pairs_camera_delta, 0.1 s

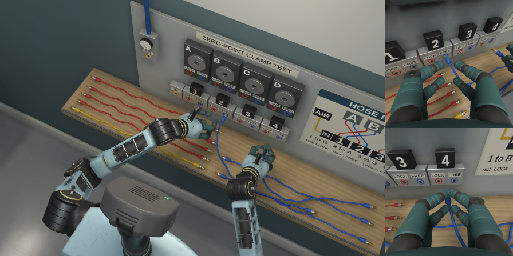R 239 81 1628, 43 -46 78, 87 42 -23, 0, tips 19 -2 131, 19 6 133, -19 11 133, -19 -6 132. L 55 -20 1645, 66 -15 74, 62 67 -41, 16, tips 19 17 131, 19 -16 131, -19 -16 131, -19 17 131. Base. Camera 1559, 2 -53 -85

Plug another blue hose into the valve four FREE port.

R: position x=+20 y=-6 z=-1 rotation rx=-0.4 ry=+3.4 rz=+4.5 thumb thumb_x=+0 thumb_y=+32 thumb_z=-25 index index_x=+0 index_y=-47 index_z=-45 middle middle_x=+0 middle_y=-47 middle_z=-43 ring ring_x=+0 ring_y=+45 ring_z=-43 | L: position x=+0 y=+0 z=+0 grip=+1 thumb thumb_x=+0 thumb_y=+0 thumb_z=+1 index index_x=+0 index_y=-1 index_z=+1 middle middle_x=+0 middle_y=-1 middle_z=+1 ring ring_x=+0 ring_y=+0 ring_z=+0 | base forward=+0 left=+0 turn_left=+0.0
